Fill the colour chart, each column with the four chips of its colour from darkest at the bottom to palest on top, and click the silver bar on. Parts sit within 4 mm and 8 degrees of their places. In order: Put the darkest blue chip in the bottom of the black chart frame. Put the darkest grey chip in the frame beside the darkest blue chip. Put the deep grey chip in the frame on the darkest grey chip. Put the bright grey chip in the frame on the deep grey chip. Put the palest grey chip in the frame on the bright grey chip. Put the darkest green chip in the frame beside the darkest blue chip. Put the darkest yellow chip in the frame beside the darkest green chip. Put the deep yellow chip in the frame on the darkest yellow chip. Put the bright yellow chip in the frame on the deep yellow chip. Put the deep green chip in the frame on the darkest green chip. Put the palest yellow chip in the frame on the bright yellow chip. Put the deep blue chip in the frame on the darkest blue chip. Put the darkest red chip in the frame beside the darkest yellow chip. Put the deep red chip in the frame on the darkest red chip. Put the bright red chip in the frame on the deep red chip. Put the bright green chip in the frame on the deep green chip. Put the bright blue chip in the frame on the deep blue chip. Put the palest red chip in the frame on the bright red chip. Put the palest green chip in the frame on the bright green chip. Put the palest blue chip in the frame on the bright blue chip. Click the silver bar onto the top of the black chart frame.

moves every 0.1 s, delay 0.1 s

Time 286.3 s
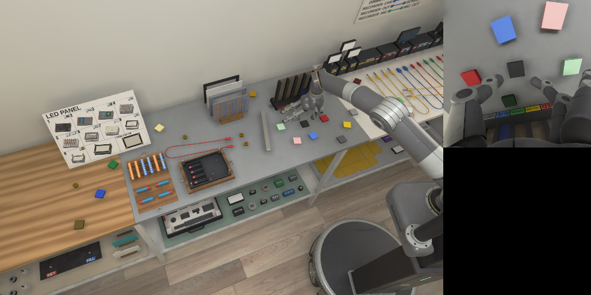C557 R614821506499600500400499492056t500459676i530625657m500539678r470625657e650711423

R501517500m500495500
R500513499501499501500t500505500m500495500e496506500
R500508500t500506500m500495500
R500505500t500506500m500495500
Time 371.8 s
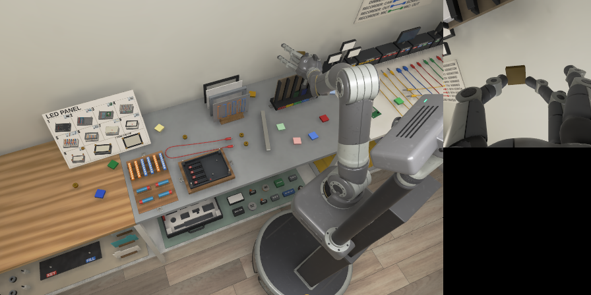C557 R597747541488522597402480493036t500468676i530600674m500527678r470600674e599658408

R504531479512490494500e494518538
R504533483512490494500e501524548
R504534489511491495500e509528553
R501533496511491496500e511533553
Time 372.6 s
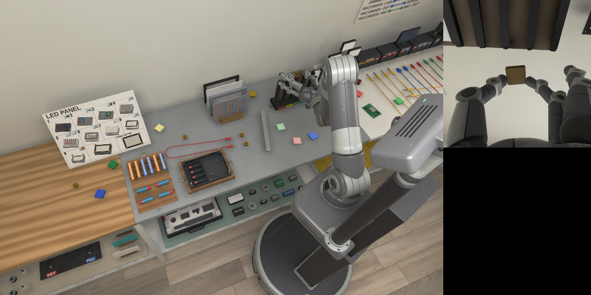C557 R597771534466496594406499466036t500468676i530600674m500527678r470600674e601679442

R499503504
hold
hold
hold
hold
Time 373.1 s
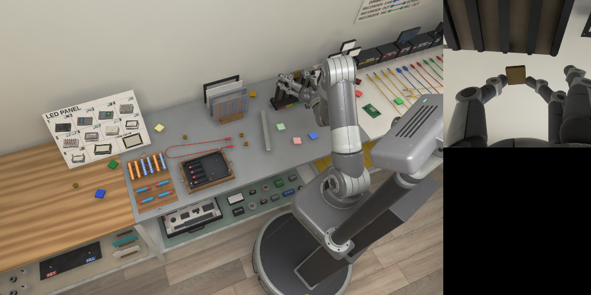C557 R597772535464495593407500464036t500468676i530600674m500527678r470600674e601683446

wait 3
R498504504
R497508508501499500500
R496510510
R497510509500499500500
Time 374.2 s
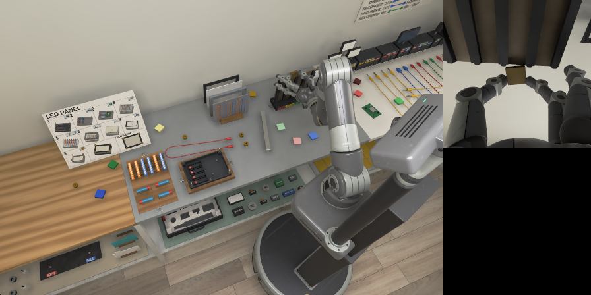C557 R595778540463494593407500463036t500468676i530600674m500527678r470600674e601688450

R500501500497499508500
R502502502495499512500
R502501503497499508500
R500500502499500502500
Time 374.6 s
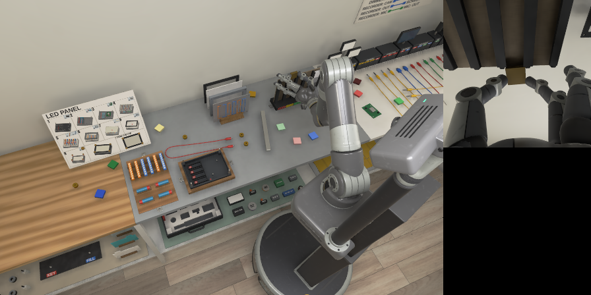C557 R595778540463494593408489462036t500468676i530600674m500527678r470600674e603688451

R499502501499500500500
R500503501498500499500
hold
hold
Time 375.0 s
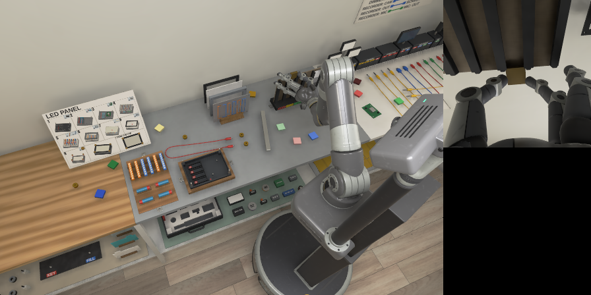C557 R595779541462496593408487462036t500468676i530600674m500527678r470600674e603689451

hold
R500501500
hold
R500500500
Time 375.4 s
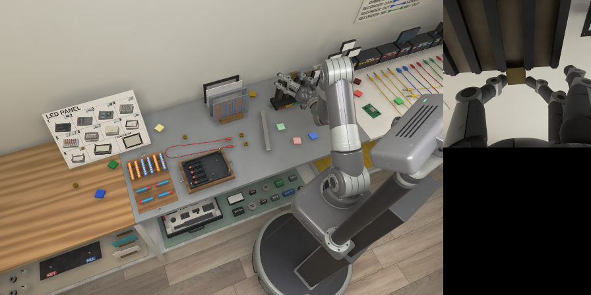C557 R595779541462496593408487462036t500468676i530600674m500527678r470600674e602689451

hold
hold
R500501500
R500503500t500503499m500494498
Rt500501500m500498500
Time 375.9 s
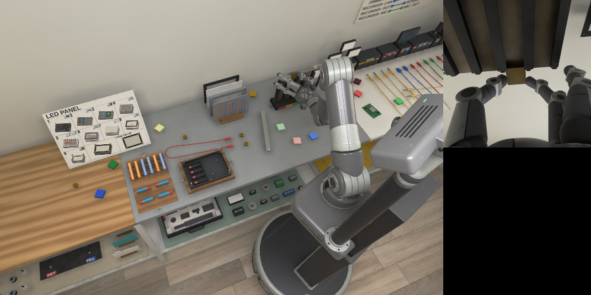C557 R595780541462496593408487462036t500468676i530600674m500527678r470600674e602689451

R500501500t500499500m500501500
Rt500498500m500502500
R500499498500500501500t500497500m500503500
R502494492498501502500t500495500m500504500
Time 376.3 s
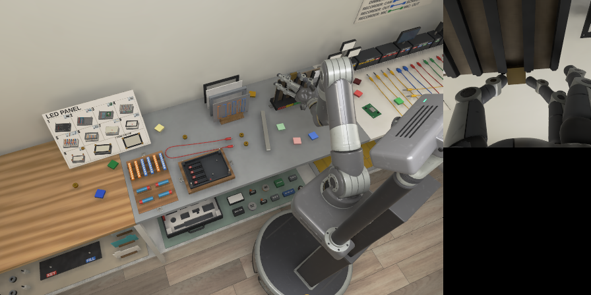C557 R595780541463496593408487462038t500467676i530600674m500529678r470600674e603689452

R505488484496501504500t500493500i500512493m500509500r500512493
R505480480493502507500i500516490r500516490
R504474480490504509500i500516489r500516489
R500469482488505510500i500514490r500514490
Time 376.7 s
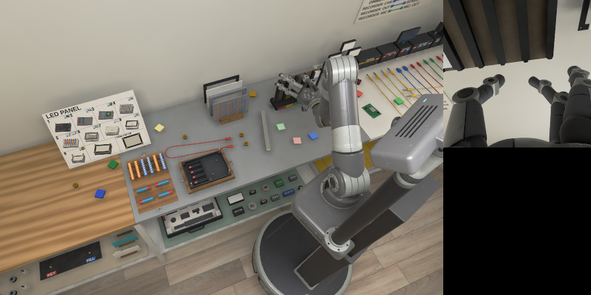C557 R597775535465500594409479465052t500461676i530609669m500536678r470609669e604682445

R497466485487505511500i500510492m500501500r500510492
R494464489486505512500
R492464492485505511500i500503497
R488465495485505510500r500502499
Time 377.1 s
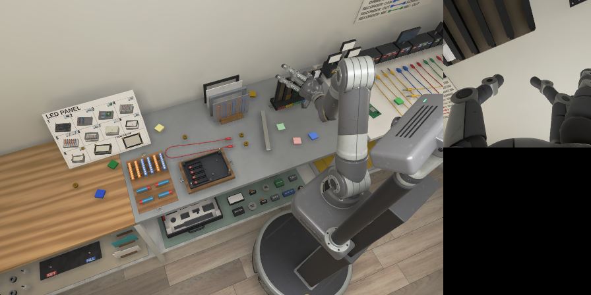C557 R596761529471512595412458478055t500460676i530623658m500538678r470623658e605664422

R485466498485506510500
R480471503485507510500
R475477507485507510500
R471488511484507510500
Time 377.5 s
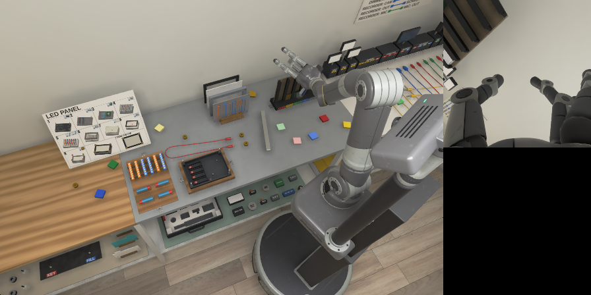C557 R590747528476529593419442497055t500460676i530624657m500538678r470624658e611654397

R470499514484507509500
R473510515485508509500
R475518515485508509500
R478522514486508508500
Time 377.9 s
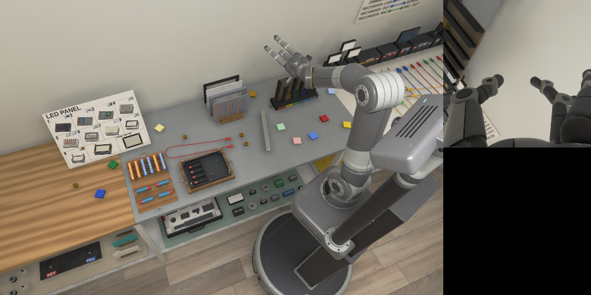C557 R577746533481547586429433521056t500460676i530624657m500538678r470623658e608654397

R482524513486509508500
R483525511486509508500
R485525511487510508500
R486526511487510508500
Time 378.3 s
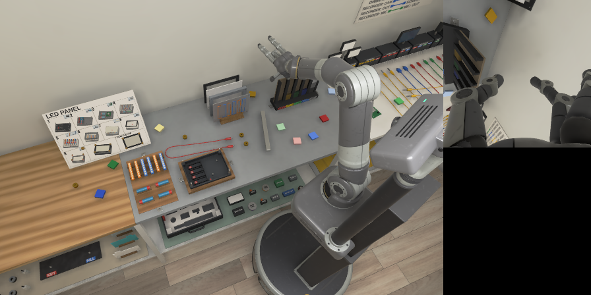C557 R568757539485563576442432545056t500460676i530624657m500538678r470623658e596658406

R487526510487510508500
R490526510487511508500
R489527510487511508500
R490527510488511508500
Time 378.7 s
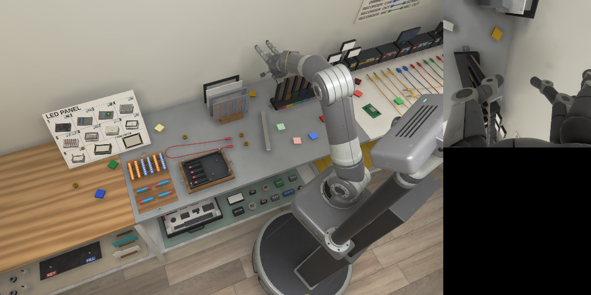C557 R563769543488576564460437567056t500460676i530624657m500538678r470623658e583666414

R491526510488511508500
R492526509488511508500
R492526509488511508500
R492526509489512508500
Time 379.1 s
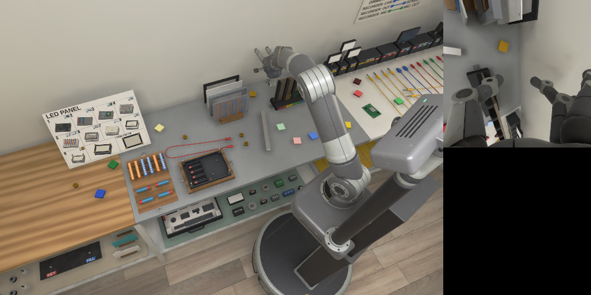C557 R558781547489585551481448583056t500460676i530624657m500538678r470623658e575676425

R493526509489512509500
R494526509489512509500
R494526509490512509500
R494526509490512509500
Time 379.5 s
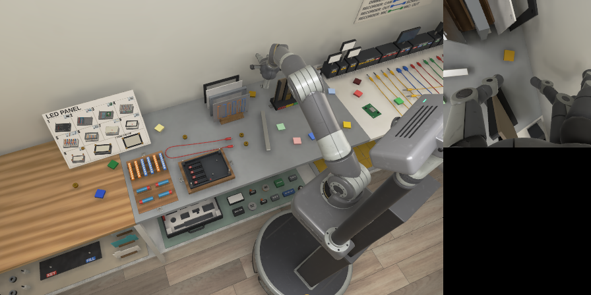C557 R555793551486592537503463593056t500460676i530624657m500538678r470623658e571687436

R495526508490512509500
R495526509490512509500
R495525509490512510500
R496523508492511509500
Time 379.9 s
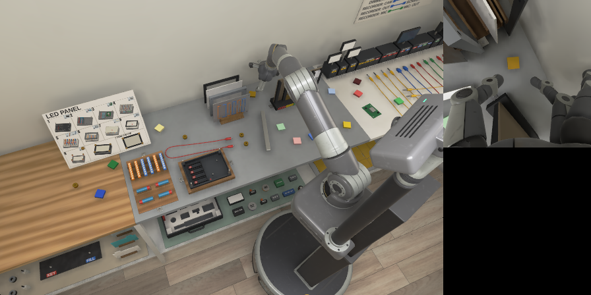C557 R552805554480595525525480595056t500460676i530624657m500538678r470623658e572699447

R498521507493510508500
R497517506495508506500
R498513506496505504500
R499508504498503503500
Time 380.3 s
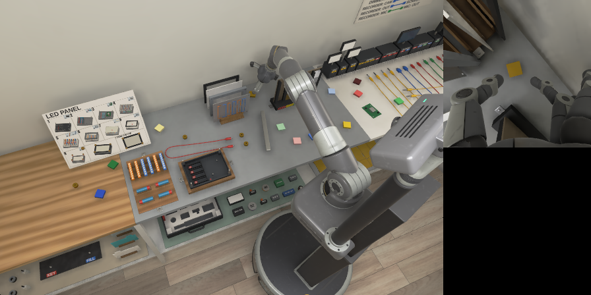C557 R551814557473595518541495591056t500460676i530624657m500538678r470623658e575710454

R500505502499502502500
R499502501
hold
hold
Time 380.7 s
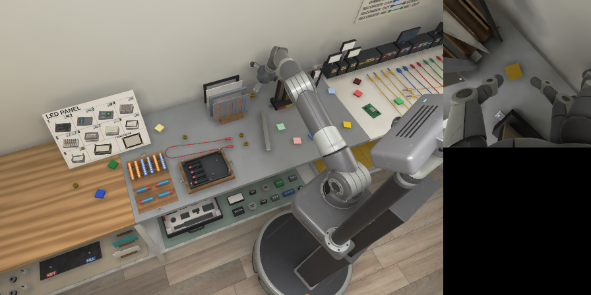C557 R550817558470594516544499590056t500460676i530624657m500538678r470623658e576713457

hold
hold
R495504499500501500500
R490509497500503500500
R490516497500504500500
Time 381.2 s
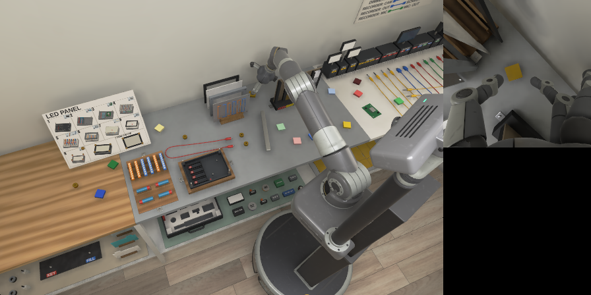C557 R549818558470594516545499589056t500460676i530624657m500538678r470623658e576713457

R494521499500504501500t500504500m500496500
R498520500t500505500m500495500
R500515500t500505500m500495500
R500509499t500505500m500495500
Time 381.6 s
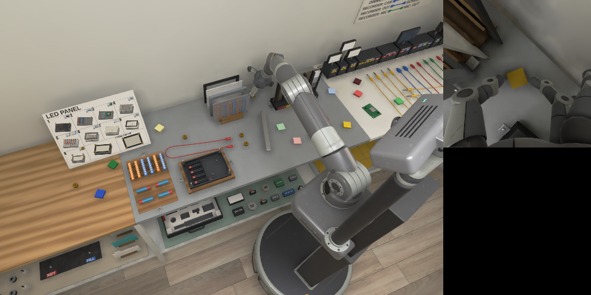C557 R546826558471594517549499587051t500462676i530624657m500536678r470623658e574717457

R500505500t500505500m500495500
R501504501t500505500m500495500
R501504501t500505500m500495500
Rt500505500m500495500
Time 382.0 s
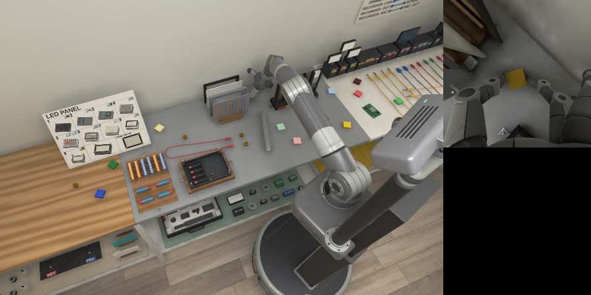C557 R546828557470594517549500587042t500465676i530624657m500530678r470623658e574719458

Rt500501500m500499500
Rt500504499i500498502m500495498r500499500
Rt500506498i500494505m500493497r500496504
Ri500493506m500493498r500493506
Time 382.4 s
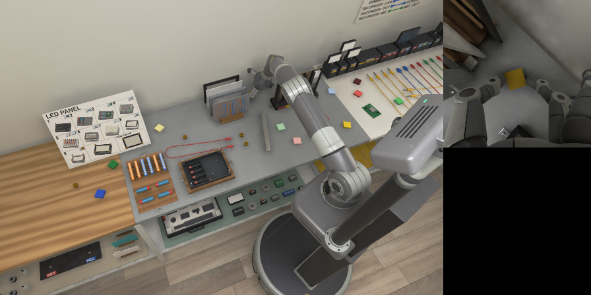C557 R546828557470594517549500587039t500465676i530624658m500527678r470621660e574719458

Ri500492506r500494505
R501504501501501499500i500492506r500494505
R502504500501504499500i500492506r500495504e492500496
R502504499501507499500i500492505
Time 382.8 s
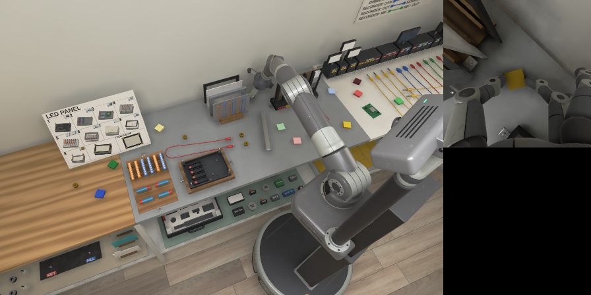C557 R546828557470594518550500586037t500466676i530614665m500526677r470614666e574719458

R502503497501512499500i500492505
R503503496500516499500i500492505r500499501
R503503496500518499500i500493504
R502503496501518499500
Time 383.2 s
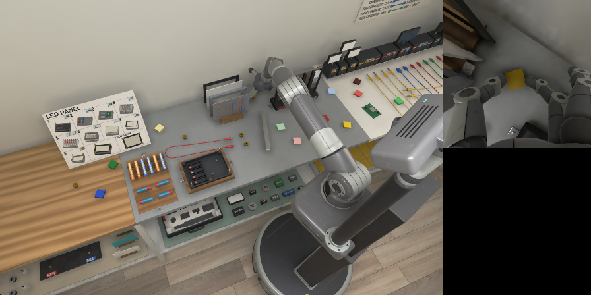C557 R547828556474594523566500575037t500467675i530605671m500526677r470611668e569716454

R502503497501514499500
R501503498500510499500t500504500m500496499
R501502499t500501500i500501500m500498500
Rt500499500m500501500
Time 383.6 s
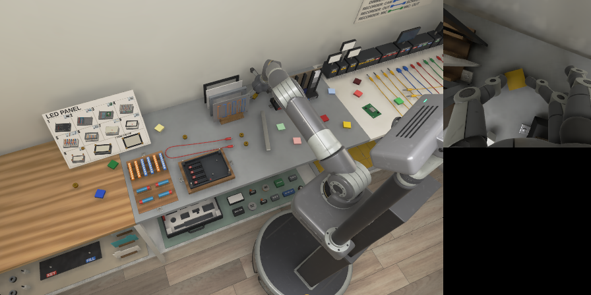C557 R548828555479594528579500561037t500467675i530601673m500527678r470611668e564715450

Rt500497500m500502500
Rt500496500m500503500
Rt500495500m500504500
Rt500490500i500511493m500509500r500506495
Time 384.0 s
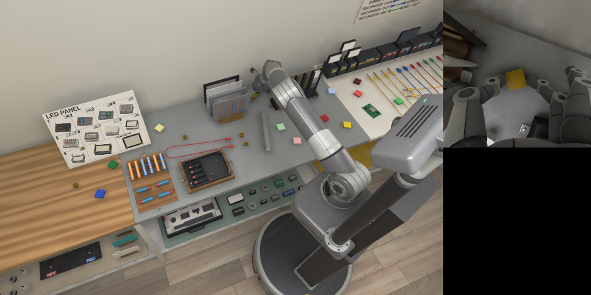C557 R549828555480594528579499561041t500466675i530603673m500529678r470611668e564715450

Rt500489501i500515490r500508494
Rt500489501i500516489m500506500r500509493
Rt500491501i500512491r500508493
Rt500492501i500508493r500506495
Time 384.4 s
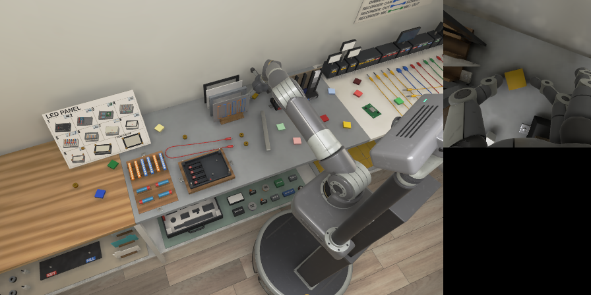C557 R549828555480594528579499561057t500458675i530618663m500537678r470620662e564715450

R498501499i500505496r500504496
R498499499t500495501r500505496
R499497500498498498500t500497501
R500493501496496495500t500500501
